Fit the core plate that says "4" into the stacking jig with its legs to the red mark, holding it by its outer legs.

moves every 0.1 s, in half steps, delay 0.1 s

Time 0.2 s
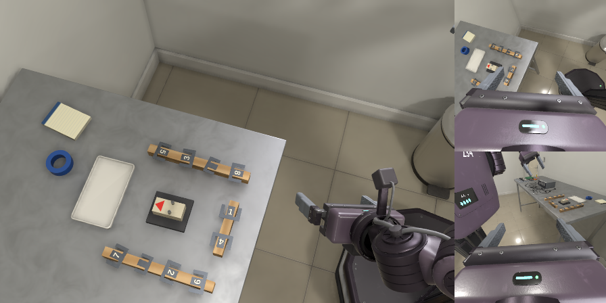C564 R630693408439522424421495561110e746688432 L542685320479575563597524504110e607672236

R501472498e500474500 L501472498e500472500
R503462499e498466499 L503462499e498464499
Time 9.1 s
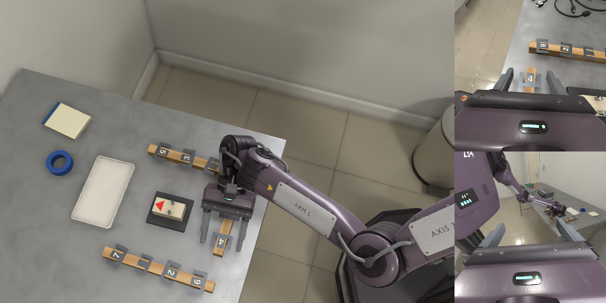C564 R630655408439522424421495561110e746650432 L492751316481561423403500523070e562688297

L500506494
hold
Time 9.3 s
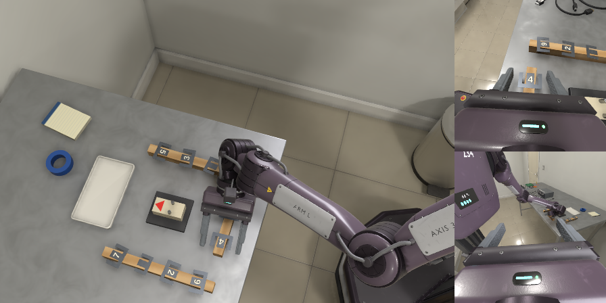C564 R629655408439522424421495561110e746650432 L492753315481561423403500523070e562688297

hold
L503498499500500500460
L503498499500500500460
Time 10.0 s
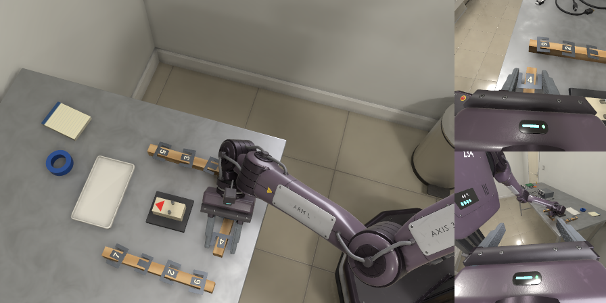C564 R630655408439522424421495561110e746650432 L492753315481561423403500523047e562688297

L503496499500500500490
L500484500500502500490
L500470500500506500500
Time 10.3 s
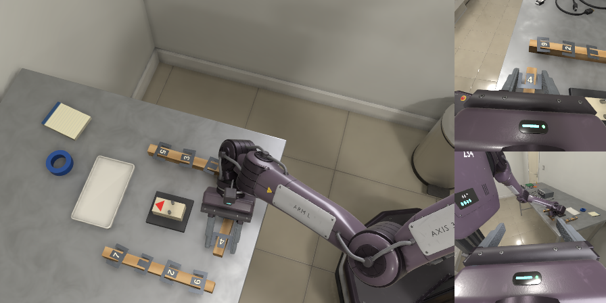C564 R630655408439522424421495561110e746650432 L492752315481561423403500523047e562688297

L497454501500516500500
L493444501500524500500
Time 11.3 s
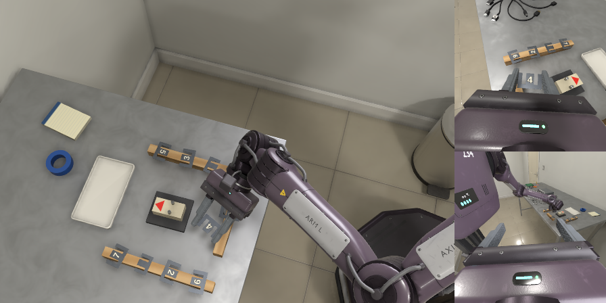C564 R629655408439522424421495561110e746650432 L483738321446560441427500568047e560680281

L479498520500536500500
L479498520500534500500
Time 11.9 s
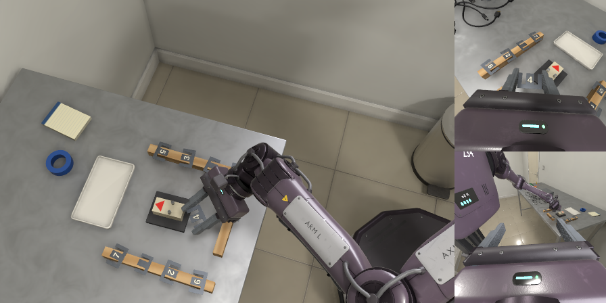C564 R629655408439522424421495561110e746650432 L475738328427560468460500592047e554666273

L482498518501534498500
L481496520500536500500
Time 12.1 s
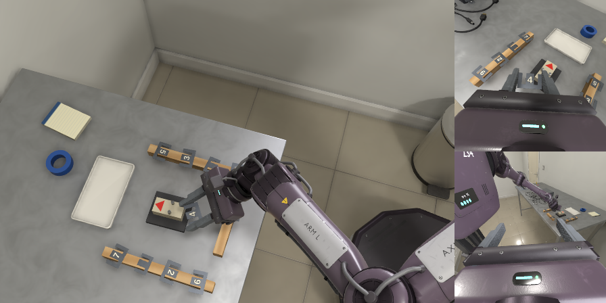C564 R630655408439522424421495561110e746650432 L473738330423560478473500596047e551660272

L483496521500536500500
L483496521500536500500
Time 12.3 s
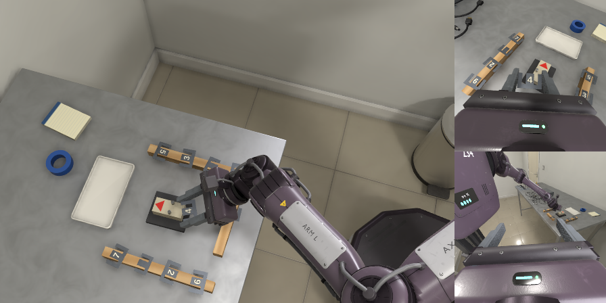C564 R629655408439522424421495561110e746650432 L470738332421561489486500599047e549655271

L486500518500534500500
L489504515500534500500
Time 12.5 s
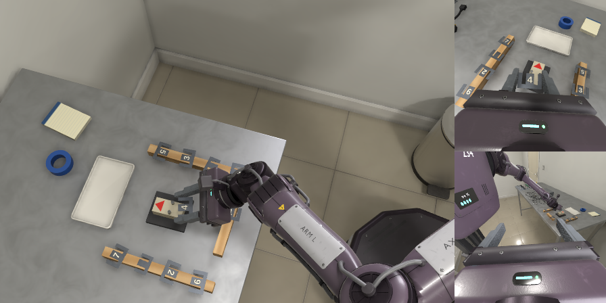C564 R629655408439522424421495561110e746650432 L468738335421561500500500600047e548651271

L494506510500530500500
L497508507502524501500
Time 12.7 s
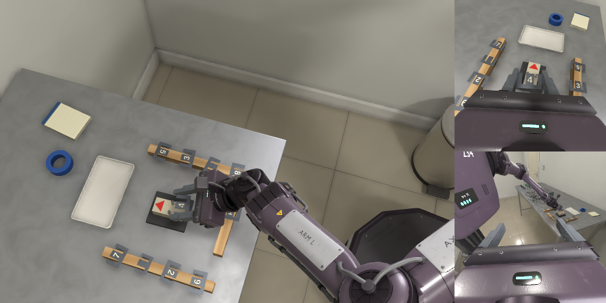C564 R629655408439522424421495561110e746650432 L467739336421561510513501599047e547649270

L500508504502516501500
L504508502500508500500
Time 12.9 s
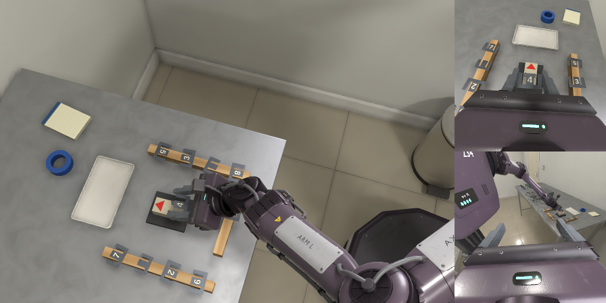C564 R629655408439522424421495561110e746650432 L466740337423561518522500597047e547648270

L502506501
L502504501
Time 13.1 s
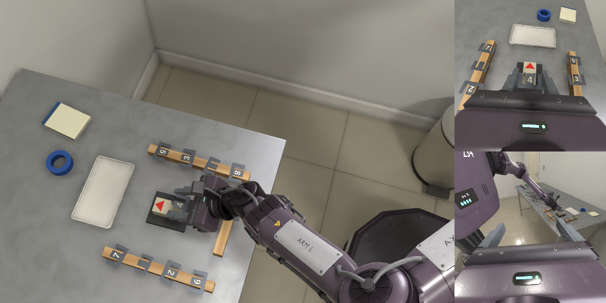C564 R629655408439522424421495561110e746650432 L466741338423561521526500597047e547648270

hold
hold
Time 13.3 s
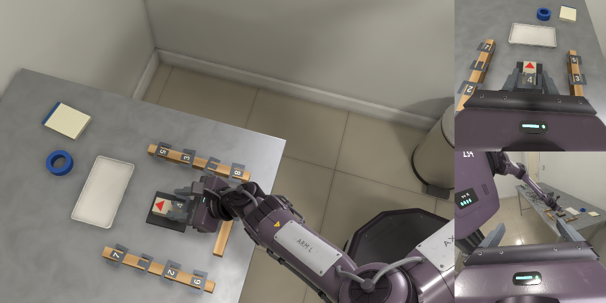C564 R629655408439522424421495561110e746650432 L466742338423561521526500597047e548649270

L503498499
hold
L503500499
L498512499
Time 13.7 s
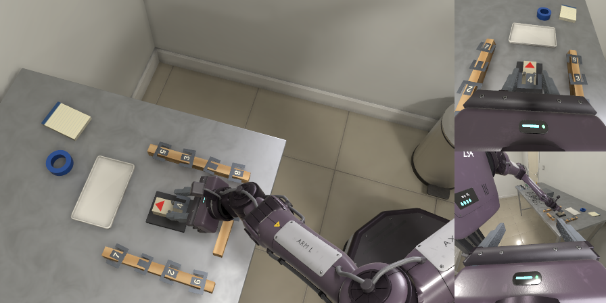C564 R629655408439522424421495561110e746650432 L466742338423561520526500597047e548649270

L496524498
L496524498
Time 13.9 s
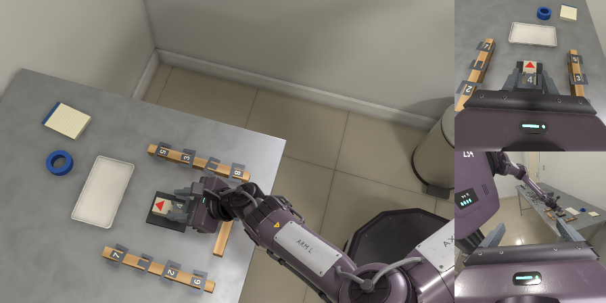C564 R630655408439522424421495561110e746650432 L465744338423561521526500597047e548651271

L498520499
L497512501
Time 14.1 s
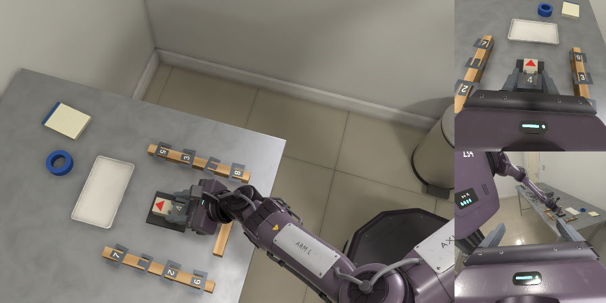C564 R629655408439522424421495561110e746650432 L465747338423561520526500597047e549654271

L496504500
L496500500
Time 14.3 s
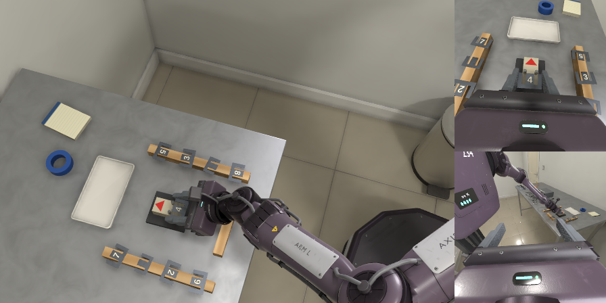C564 R629655408439522424421495561110e746650432 L464749338423561521526500597047e549656272

L493498501
L491498501
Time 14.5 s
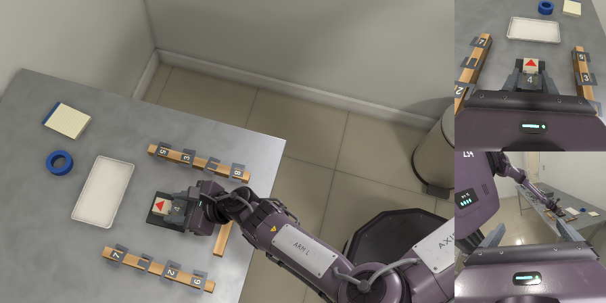C564 R629655408439522424421495561110e746650432 L463749338423561521526500597047e549657272

L491500501
L493502501
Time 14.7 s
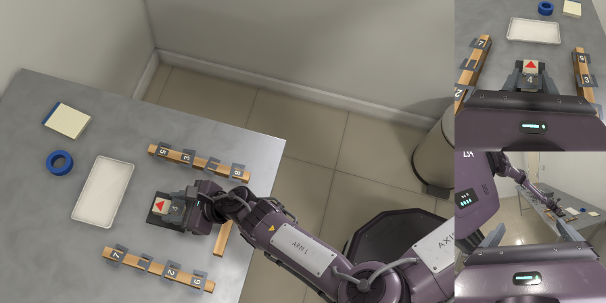C564 R630655408439522424421495561110e746650432 L462749338423561521526500597047e549658273

L495502502
L498502499
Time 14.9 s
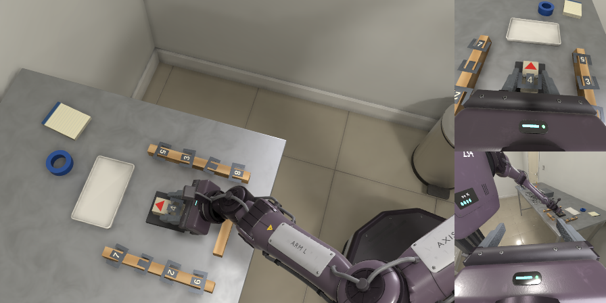C564 R630655408439522424421495561110e746650432 L461749339423561521526500597047e549659274

L501502498
L503502499
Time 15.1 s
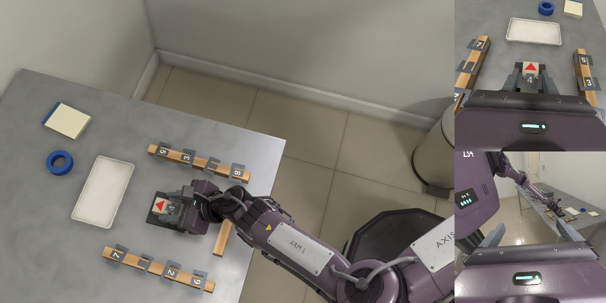C564 R629655408439522424421495561110e746650432 L460750339423561521526500597047e550660274

hold
hold
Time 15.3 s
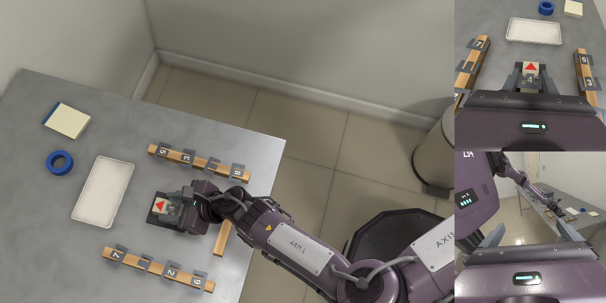C564 R630655408439522424421495561110e746650432 L460750339423561520526500597047e550660274

L503500499500502500519
hold
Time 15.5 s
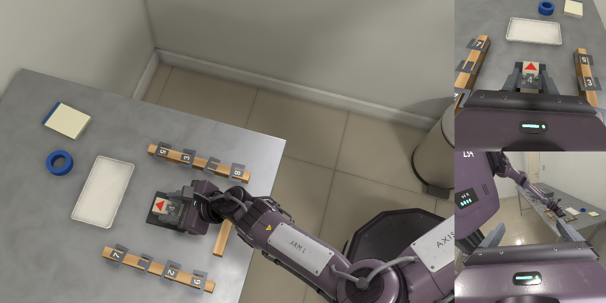C564 R630655408439522424421495561110e746650432 L460750339423561521526500597047e550660274

hold
hold
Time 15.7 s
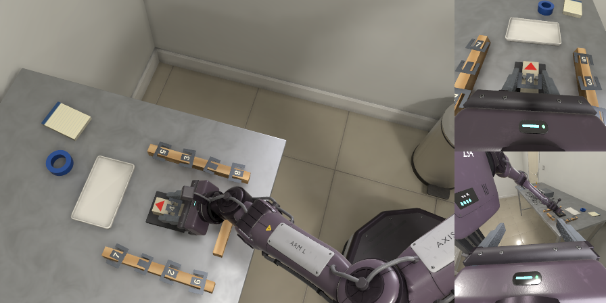C564 R630655408439522424421495561110e746650432 L460750339424561521527500596047e550660274

hold
hold
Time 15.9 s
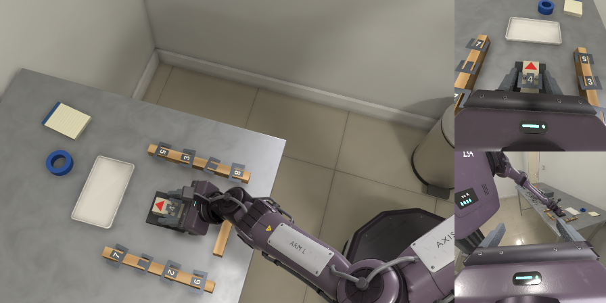C564 R630655408439522424421495561110e746650432 L461751339424561521527500596064e550660274

L502494501
L504480500
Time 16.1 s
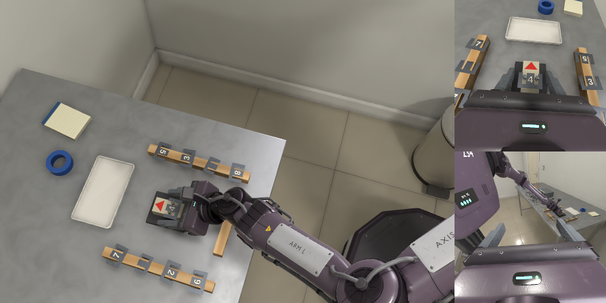C564 R629655408439522424421495561110e746650432 L460751339424561521527500596066e550660274

L508464497
L518440492
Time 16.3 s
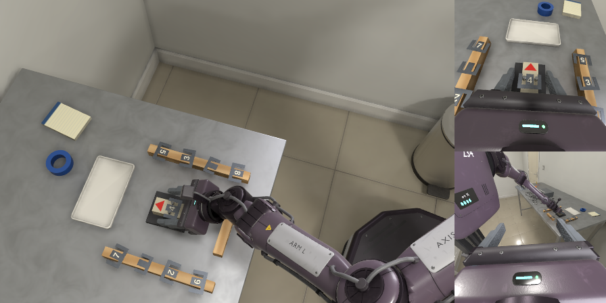C564 R629655408439522424421495561110e746650432 L461748339424561521527500596066e549659274

L534422490
L548418487
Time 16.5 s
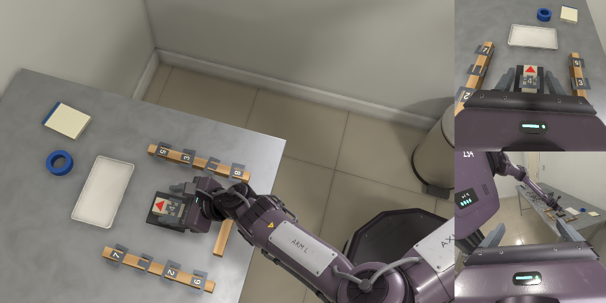C564 R629655408439522424421495561110e746650432 L463741338423561521527500596066e548652271

L553424487
L545446490
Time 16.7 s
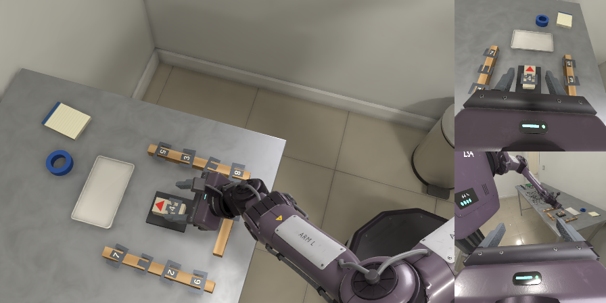C564 R629655408439522424421495561110e746650432 L468732336423561521527500596066e546639270

L531466493
L516484493
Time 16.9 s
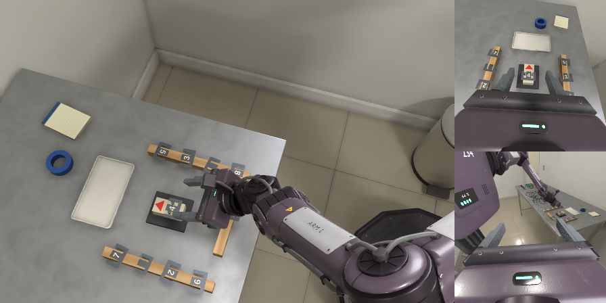C564 R630655408439522424421495561110e746650432 L473727336423561521527500596066e544627272

hold
hold
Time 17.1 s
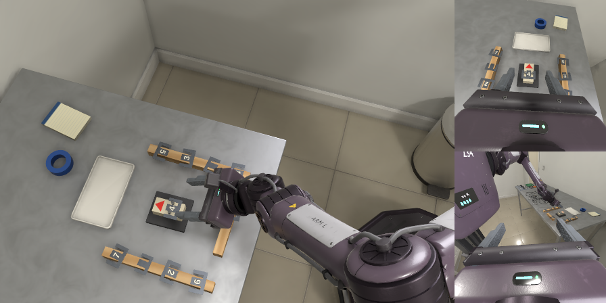C564 R630655408439522424421495561110e746650432 L474726335423561521527500596066e544623273

hold
hold
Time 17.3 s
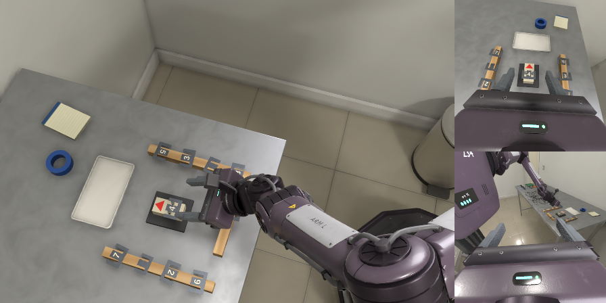C564 R629655408439522424421495561110e746650432 L473726335423561521527500596066e544623273

hold
hold
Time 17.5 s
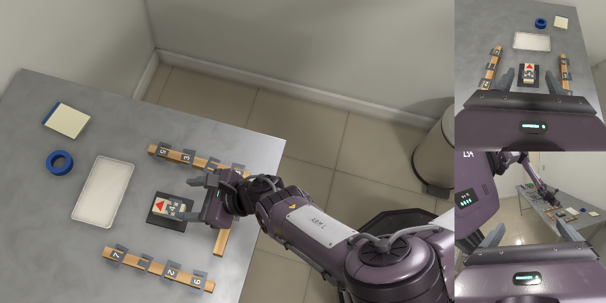C564 R629655408439522424421495561110e746650432 L473726335423561521527500596066e544623273

hold
hold
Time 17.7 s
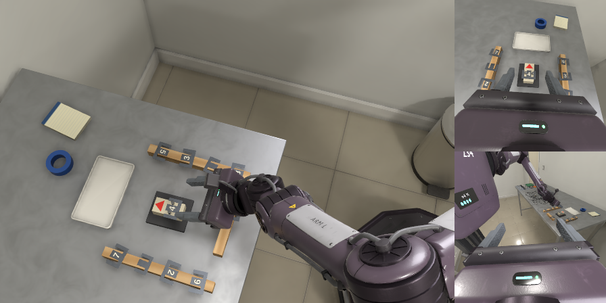C564 R630655408439522424421495561110e746650432 L474726335423561521527500596066e544623273

hold
hold
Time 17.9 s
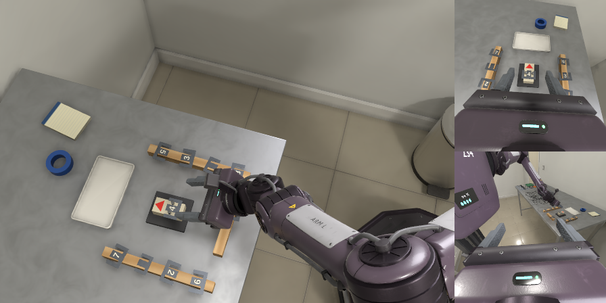C564 R629655408439522424421495561110e746650432 L473726335423561521527500596066e544623273

hold
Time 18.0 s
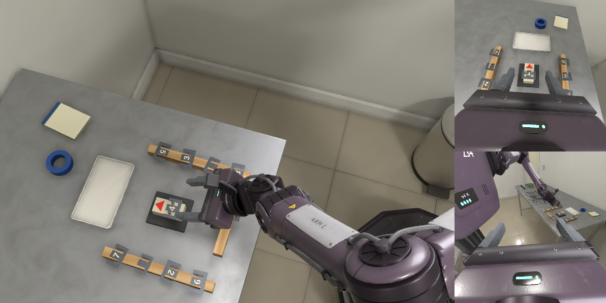C564 R629655408439522424421495561110e746650432 L473726335423561521527500596066e544623273

hold
hold
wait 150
done
